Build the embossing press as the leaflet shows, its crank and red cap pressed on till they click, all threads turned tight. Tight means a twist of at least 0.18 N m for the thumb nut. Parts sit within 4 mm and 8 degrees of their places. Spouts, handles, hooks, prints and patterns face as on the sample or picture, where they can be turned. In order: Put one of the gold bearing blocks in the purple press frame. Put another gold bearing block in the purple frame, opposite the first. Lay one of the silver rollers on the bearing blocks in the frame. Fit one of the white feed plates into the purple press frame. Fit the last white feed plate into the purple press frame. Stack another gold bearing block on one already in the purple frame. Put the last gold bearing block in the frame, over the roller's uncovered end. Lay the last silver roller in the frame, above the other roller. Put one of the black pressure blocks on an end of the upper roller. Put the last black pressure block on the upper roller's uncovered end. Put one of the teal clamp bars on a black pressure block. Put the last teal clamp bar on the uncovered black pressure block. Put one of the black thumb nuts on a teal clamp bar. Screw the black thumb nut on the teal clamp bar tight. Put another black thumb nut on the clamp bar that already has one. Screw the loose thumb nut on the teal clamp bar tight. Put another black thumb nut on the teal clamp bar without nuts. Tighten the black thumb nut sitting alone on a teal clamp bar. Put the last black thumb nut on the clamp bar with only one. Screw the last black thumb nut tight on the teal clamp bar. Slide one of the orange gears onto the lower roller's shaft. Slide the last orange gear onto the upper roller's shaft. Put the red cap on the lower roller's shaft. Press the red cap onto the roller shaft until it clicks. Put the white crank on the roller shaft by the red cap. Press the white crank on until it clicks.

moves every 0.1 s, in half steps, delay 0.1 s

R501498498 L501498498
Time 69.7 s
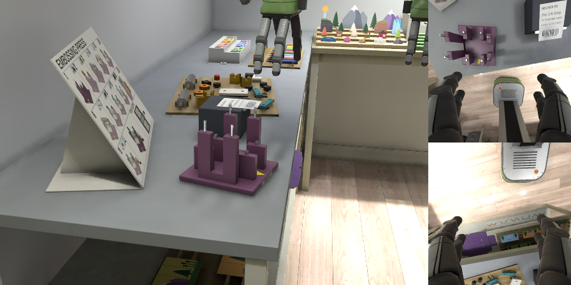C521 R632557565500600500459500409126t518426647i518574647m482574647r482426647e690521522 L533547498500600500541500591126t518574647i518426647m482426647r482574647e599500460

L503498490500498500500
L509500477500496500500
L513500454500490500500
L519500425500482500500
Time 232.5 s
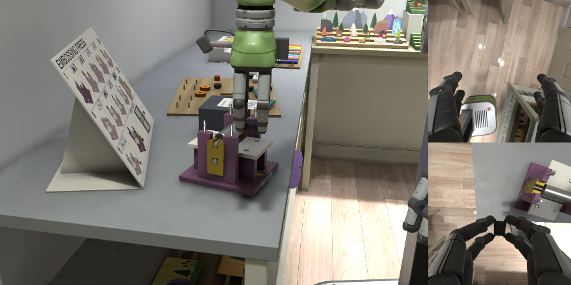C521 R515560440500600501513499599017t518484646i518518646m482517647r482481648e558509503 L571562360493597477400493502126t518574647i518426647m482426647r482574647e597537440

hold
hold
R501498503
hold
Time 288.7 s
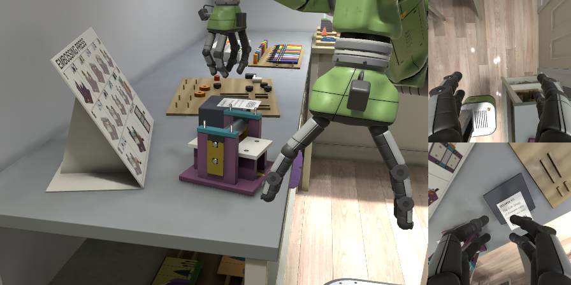C521 R508562545500600499572500570036t518474647i518526647m482525647r482475647e580522561 L535562376487597479404493528126t518574647i518426647m482426647r482574647e581538446

R514512604503522499500
R515512603500522500500
R515514603500522500500
R515514603503522499500
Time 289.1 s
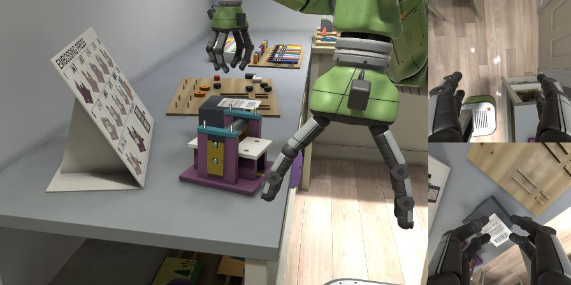C521 R510564568500600499582500557036t518474647i518526647m482525647r482475647e584525569 L535562376487597479404493528126t518574647i518426647m482426647r482574647e581538446

R517514604503522499500
R517514604502522501500
R518514602502522501500
R522520600501522498500
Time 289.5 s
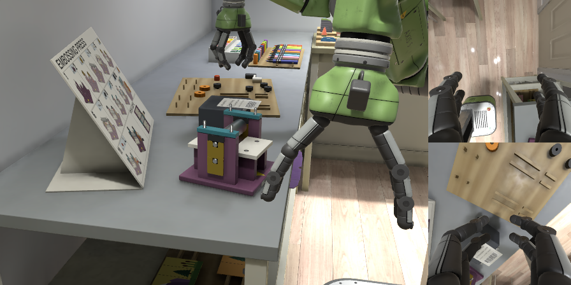C521 R514568591500600499591500542036t518474647i518526647m482525647r482475647e586527576 L535562376487597479404493528126t518574647i518426647m482426647r482574647e581538446

R527526598501520498500
R533532597502520501500
R538538593502520501500
R539542591502520501500
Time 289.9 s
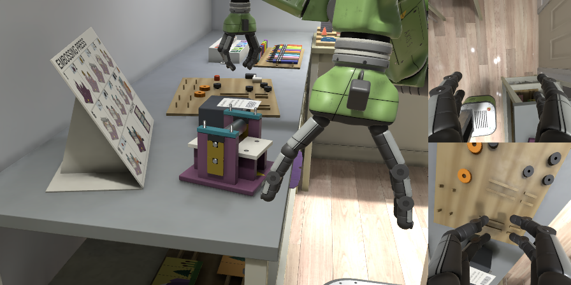C521 R521576614500600499597500525036t518474647i518526647m482525647r482475647e588531583 L535562376487597479404493528126t518574647i518426647m482426647r482574647e581538446

R539542591502520501500
R535542584502518501500
R532540578500518500500
R524530557501512498500
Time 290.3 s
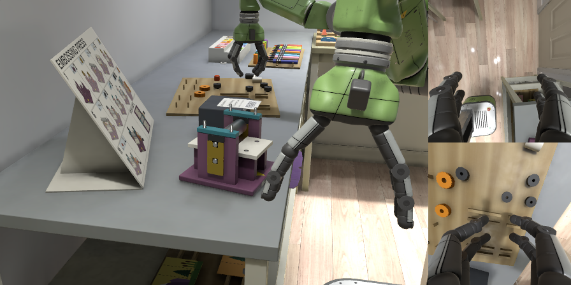C521 R527584630500600499599500513036t518474647i518526647m482525647r482475647e590537589 L535562376487597479404493528126t518574647i518426647m482426647r482574647e581538446

R514518534503508499500
R508506514
R505500503
hold
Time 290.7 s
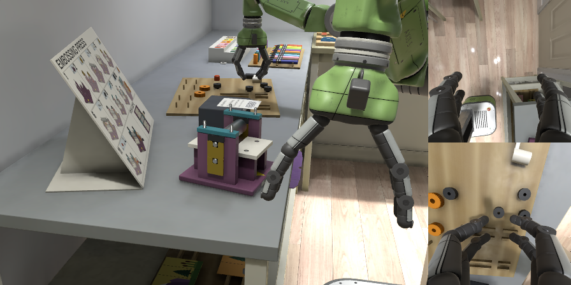C521 R529587635500600500600500510036t518474647i518526647m482525647r482475647e590538590 L535562376487597479404493528126t518574647i518426647m482426647r482574647e581538446

hold
R500506500
R498516499
R498528499
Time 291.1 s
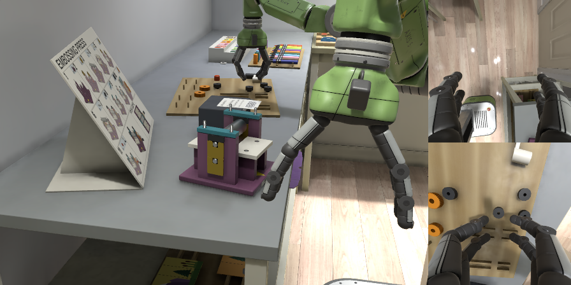C521 R529588635500600500600500510036t518474647i518526647m482525647r482475647e590539590 L535562376487597479404493528126t518574647i518426647m482426647r482574647e581538446

R500536500499500502500
R500536500
R502532501
R502522501502500501500
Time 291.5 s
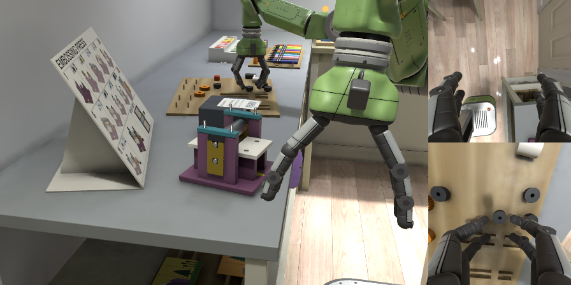C521 R528596635500600499600500510036t518474647i518526647m482525647r482475647e590542590 L535562376487597479404493528126t518574647i518426647m482426647r482574647e581538446

R503512499
R503504499
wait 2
Rt500508500i500495501
hold
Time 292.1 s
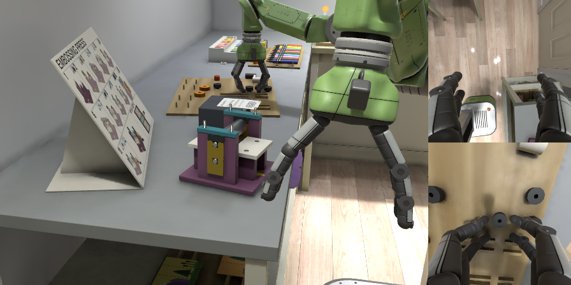C521 R529598635500600500600500510033t518476647i518525647m482525647r482475647e591543590 L535562376487597479404493528126t518574647i518426647m482426647r482574647e581538446

Ri500494500
Ri500495499
Ri500495499
Rt500502499i500492498
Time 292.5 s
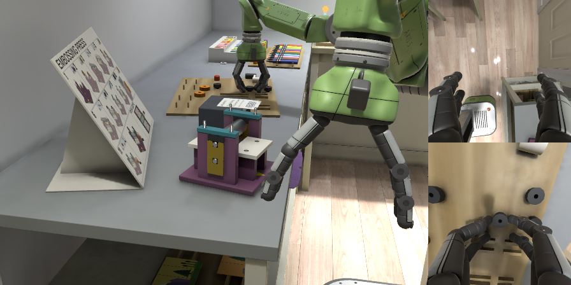C521 R529598635500600500600500510023t518481647i518521647m482525647r482475647e591543590 L535562376487597479404493528126t518574647i518426647m482426647r482574647e581538446

Rt500503499i500492498
Rt500504499i500491498
Rt500506498i500491497
Rt500507498
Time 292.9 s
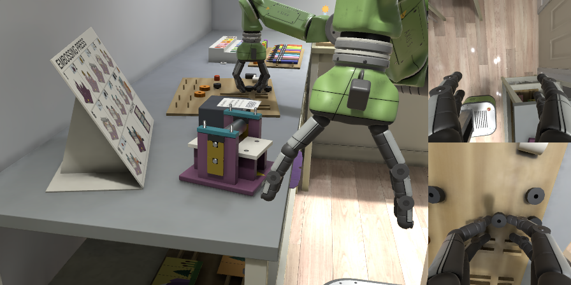C521 R529598635500600500600500510022t518480647i518518647m482525647r482475647e591543590 L535562376487597479404493528126t518574647i518426647m482426647r482574647e581538446

hold
hold
R502484501
R501466498
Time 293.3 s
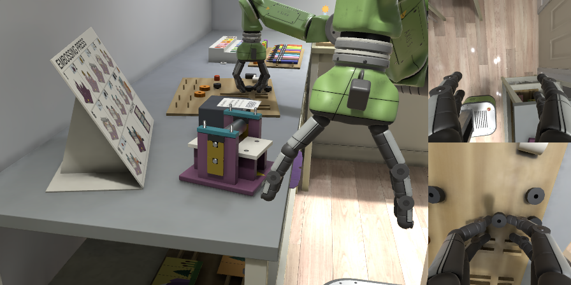C521 R529598635500600500600500510021t518481647i518519647m482525647r482475647e591543590 L535562376487597479404493528126t518574647i518426647m482426647r482574647e581538446

R499448490500496500500
R499436478500490500500
R493436458500480500500
R488446439498470499500e498488480 Le500498500
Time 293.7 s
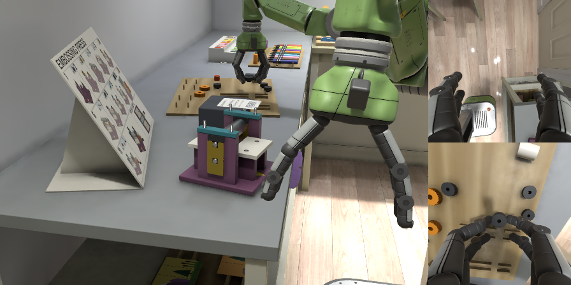C521 R528586631499600501599501515021t518481647i518519647m482525647r482475647e591537588 L535562376487597479404493528126t518574647i518426647m482426647r482574647e581538446

R483454427498466499500
R480458425498464499500
R474458423498462499500
R471460424498462499500e485478479 Le500498500
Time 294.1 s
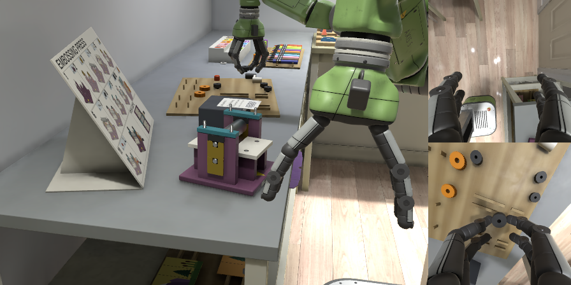C521 R524576615500600500592500540021t518481647i518519647m482525647r482475647e590533583 L535562376487597479404493528126t518574647i518426647m482426647r482574647e581538446

R468462425500464500500e481480481
R468466425499464502500e481482481
R475474424497464501500e485490479
R483482424498462499500
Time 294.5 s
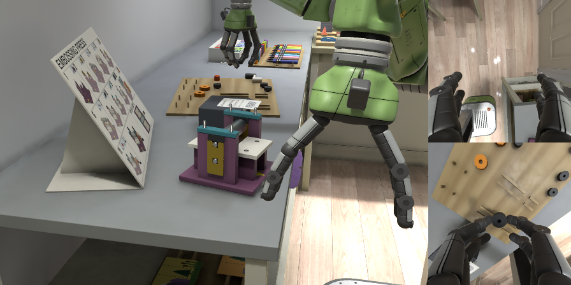C521 R516568596500600500574500567021t518481647i518519647m482525647r482475647e587530578 L535562376487597479404493528126t518574647i518426647m482426647r482574647e581537446

R485488423500462500500
R485490423499464502500
R485490423497464501500e490498478
R487490425498464499500e487496478
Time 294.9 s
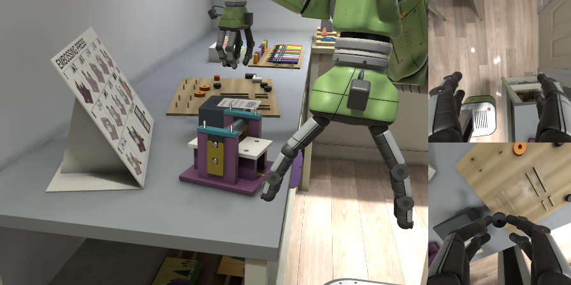C521 R512565579500600500553500585021t518481647i518519647m482525647r482475647e585528573 L535562376487597479404493528126t518574647i518426647m482426647r482574647e581537446

R488492423500462500500e487494476
R489490421499462502500
R496490421497464501500
R504490420497464501500
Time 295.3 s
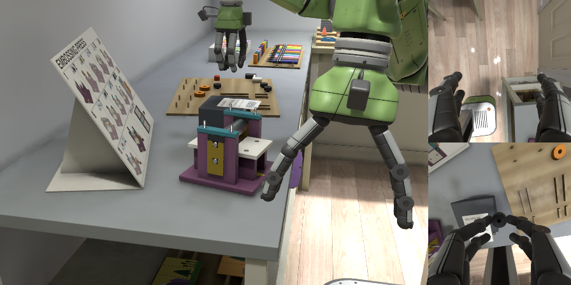C521 R510564564500600500530500595021t518481647i518519647m482525647r482475647e583526567 L535562376487597479404493528126t518574647i518426647m482426647r482574647e581537446

R505488419499464502500
R503488418500464500500
R498490422498464499500
R493492423498462499500
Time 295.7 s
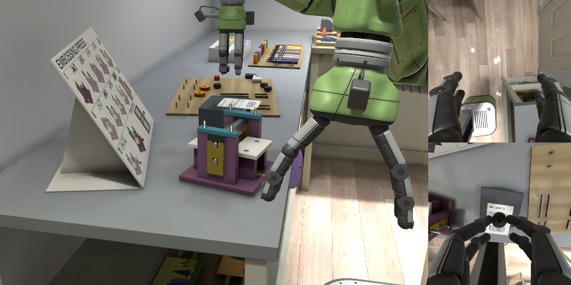C521 R510561543500600500499500600021t518481647i518519647m482525647r482475647e581523560 L535562376487597479404493528126t518574647i518426647m482426647r482574647e581537446

R488490423499462502500
R486492422499464502500
R486494422497464501500
R487494425497464501500e475476464 Le498502499
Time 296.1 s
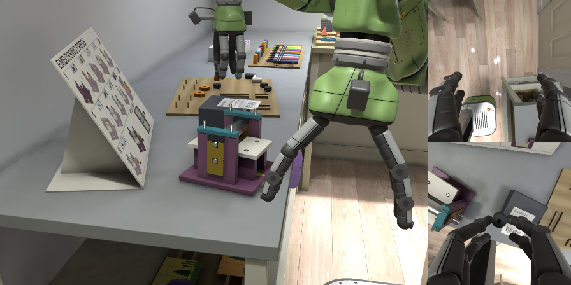C521 R507560528501600501474500597021t518481647i518519647m482525647r482475647e575520552 L535562376487597479404493528126t518574647i518426647m482426647r482574647e581537446

R487498425499464502500e474476461
R486500422499462502500
R486502422497462501500
R485500423497464501500
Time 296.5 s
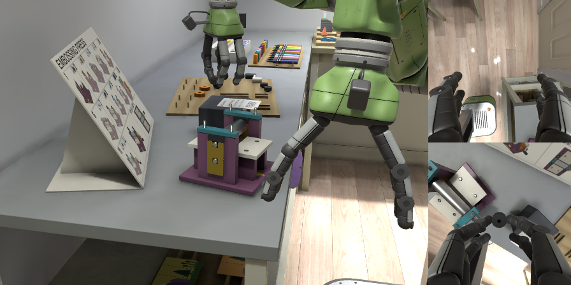C521 R504560508501600500445500583021t518481647i518519647m482525647r482475647e570515543 L535562376487597479404493528126t518574647i518426647m482426647r482574647e581538446

R487502425499464502500
R487504425499464502500
R485506423499462502500
R484506425496464502500
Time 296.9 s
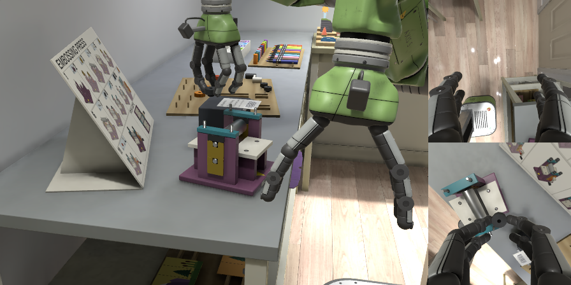C521 R501561493501600501427500568021t518481647i518519647m482525647r482475647e563511533 L535562376487597479404493528126t518574647i518426647m482426647r482574647e581538446

R487506429496466502500e476486455
R489508437499468502500
R491508457499478502500
R497506475497488501500
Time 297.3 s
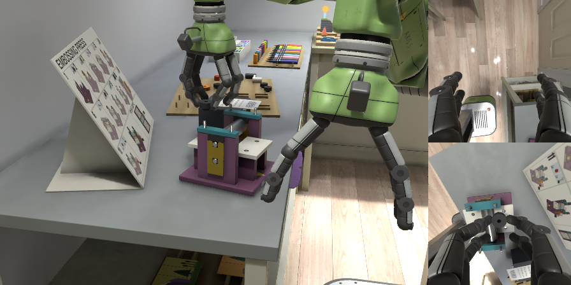C521 R498563478501600501412501547021t518481647i518519647m482525647r482475647e559506523 L535562376487597479404493528126t518574647i518426647m482426647r482574647e581538446

R500506493
Re501516498
R502498504499500502500
R502498504499500502500
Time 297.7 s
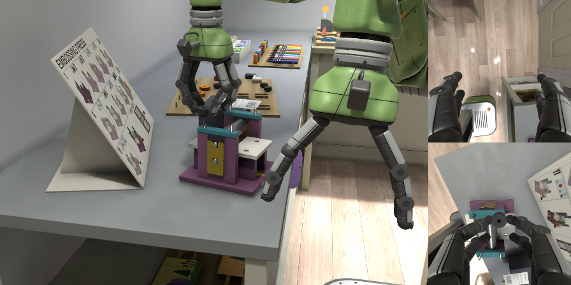C521 R497564476501600500410501544021t518481647i518519647m482525647r482475647e558507523 L535562376487597479404493528126t518574647i518426647m482426647r482574647e581538446

R503498502
hold
hold
R503502502
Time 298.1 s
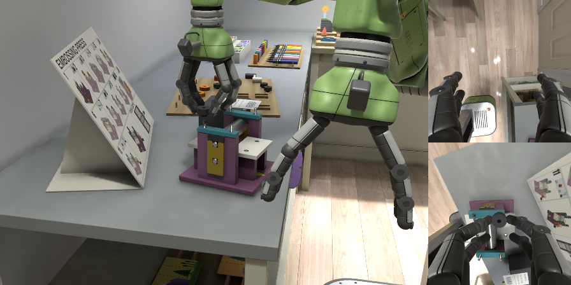C521 R497564475500600500410500544021t518481647i518519647m482525647r482475647e558507523 L535562376487597479404493528126t518574647i518426647m482426647r482574647e581538446

R503504502
R505506503
R505508503
R503514502
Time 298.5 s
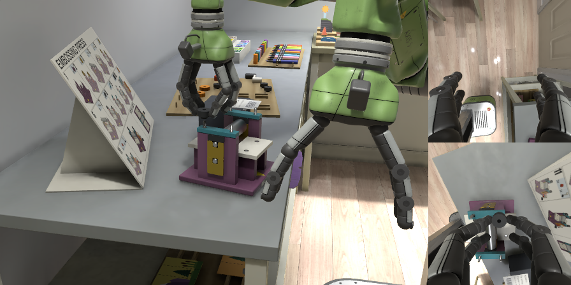C521 R497566476500600500410501544021t518481647i518519647m482525647r482475647e559509523 L535562376487597479404493528126t518574647i518426647m482426647r482574647e581538446

R503516502
R503516502
R503512502
hold
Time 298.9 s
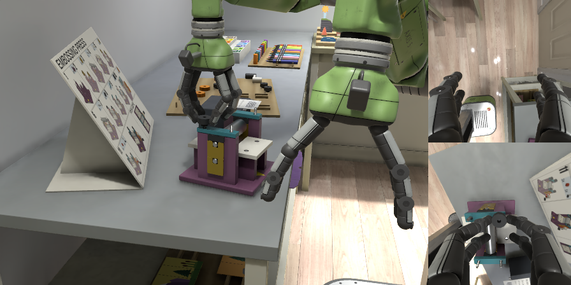C521 R497570476500600500410501544021t518481647i518519647m482525647r482475647e559511523 L535562376487597479404493528126t518574647i518426647m482426647r482574647e581538446

hold
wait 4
R504500505
hold
hold
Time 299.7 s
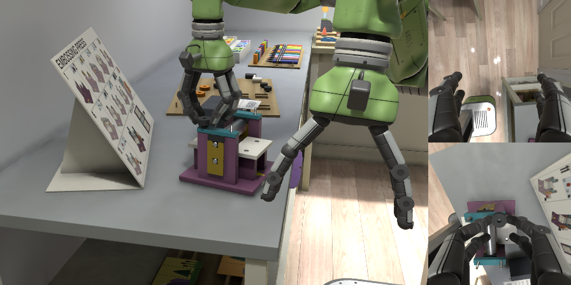C521 R498570476500600500410501544021t518481647i518519647m482525647r482475647e559511523 L535562376487597479404493528126t518574647i518426647m482426647r482574647e581538446

Rt500501500i500499500
Rt500501500i500499500
Rt500499500i500501500
Rt500499500m500502500r500498500
Rt500498500i500501500
Rm500501500r500499500
Ri500501500m500498500r500502500
R501496498m500497500r500503500
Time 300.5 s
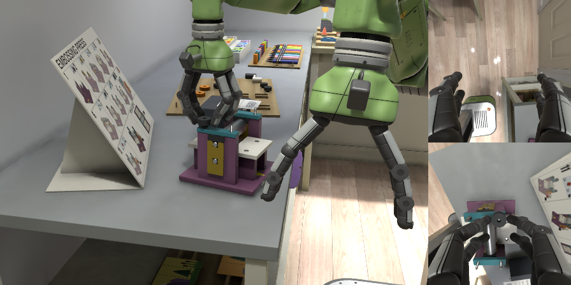C521 R498570476500600500410501544026t519478647i518520647m482527647r482473647e559511523 L535562376487597479404493528126t518574647i518426647m482426647r482574647e581538446

R500498493t500498500i500503500m500496500r500503500
R497498489r500502500
R495500485
R495498485t500500499
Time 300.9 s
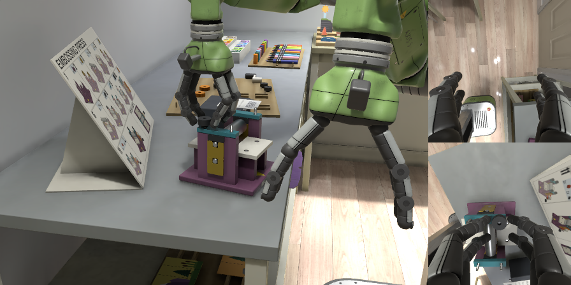C521 R497570474501600500410501544030t519477647i518523647m482523647r482476647e557508521 L535562376487597479404493528126t518574647i518426647m482426647r482574647e581538446

R499498490i500500499
R502498497r500501500
hold
hold
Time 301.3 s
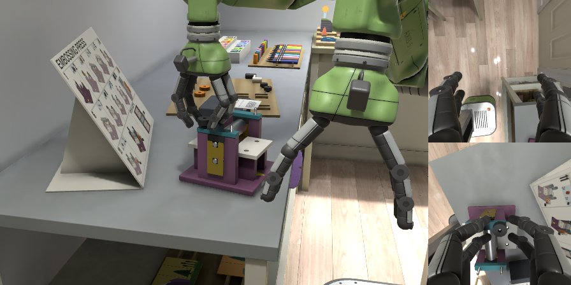C521 R496570472500600500410501544030t518477646i518523646m482523647r482477647e556507520 L535562376487597479404493528126t518574647i518426647m482426647r482574647e581538446

Rt500502500i500498500m500497500r500503500
Rt500504500i500496500m500495500r500506500
Rt500504500m500495500
Rt500504500i500496500m500495500r500506500
Rt500504500i500496500m500495500r500506500
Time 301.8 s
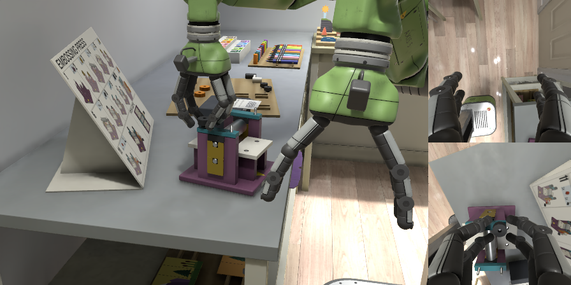C521 R496570472500600500410500544022t518481646i518519646m482518647r482483647e556507520 L535562376487597479404493528126t518574647i518426647m482426647r482574647e581538446

Rt500504500i500496500m500495500r500506500
Rt500504500i500496500m500495500r500506499
R503498502t500504500i500496500m500495500r500506499
Rt500504500i500496500m500495500r500506500
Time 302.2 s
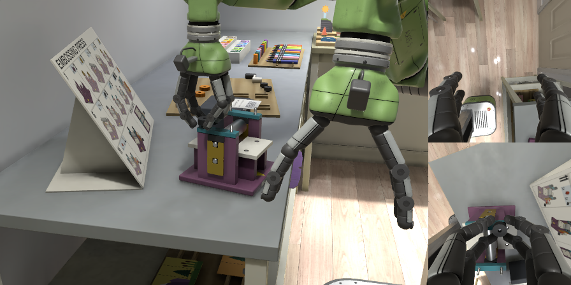C521 R496570472500600500410500544012t519486646i518514646m482512647r482490646e556507520 L535562376487597479404493528126t518574647i518426647m482426647r482574647e581538446

Rt500504500i500496500m500495500
Rt500504500i500496500m500495500r500505500
Rt500504500i500496500m500495499r500500499
Rt500504500i500496500m500496499r500499499
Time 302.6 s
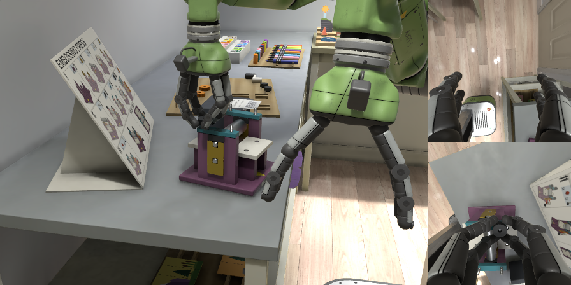C521 R496570472500600500410500544002t519492646i518510647m482507647r482492647e556507520 L535562376487597479404493528126t518574647i518426647m482426647r482574647e581538446

Rt500504500i500495500
Rt500501499i500499499r500502499
Rt500511494i500483491m500481490r500520491
Rt500523486i500467478m500466477r500536478
Rt500530479i500459468m500457465r500543466
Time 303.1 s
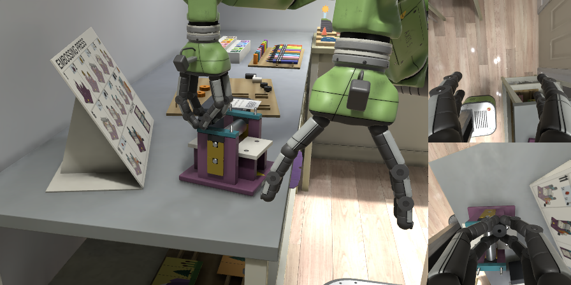C521 R496570472500600500410501544000t519495645i518506645m482505646r482495646e556507520 L535562376487597479404493528126t518574647i518426647m482426647r482574647e581538446

Rt500529480m500458466r500541467
Ri500461470
hold
hold
R503496502500508500500
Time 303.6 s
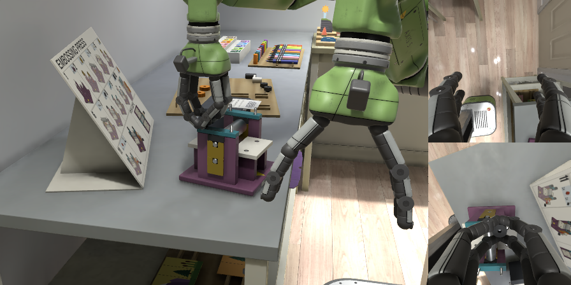C521 R496570472500600500410501544000t519496645i518505645m482505646r482495645e556507520 L535562376487597479404493528126t518574647i518426647m482426647r482574647e581538446

R503496502500546500500
R503496502502586501500
R503496502501604503500
R503496502499606502500m500460467r500539469
